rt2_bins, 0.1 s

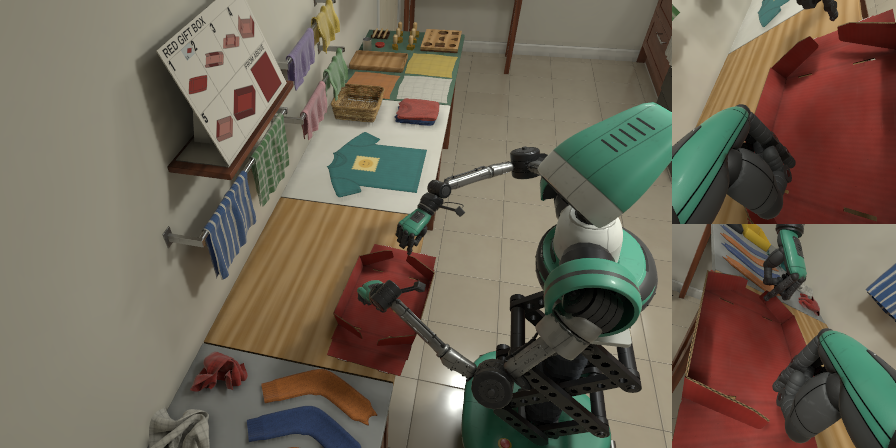R 488 -124 99, 15 25 -96, 49 82 29, 0, tips 21 44 80, 17 48 124, 6 43 75, -10 40 66, -22 39 60. L 546 109 85, 2 -3 -100, -51 86 -3, 0, tips 21 -44 80, 17 -48 124, 6 -43 75, -10 -40 66, -22 -39 60. Base. Camera 359 1027 1303, 23 -70 -68, -96 -26 -6

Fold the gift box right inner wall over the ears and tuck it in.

0 125 122 128 131 126 133 255 128 128 128 128 128 128 128 128 128 128 128 128 128 128 128 128 128 128 128 128 128 255 128 128 128 128 128 128 128 128 128 128 128 128 128 128 128 128 128 128
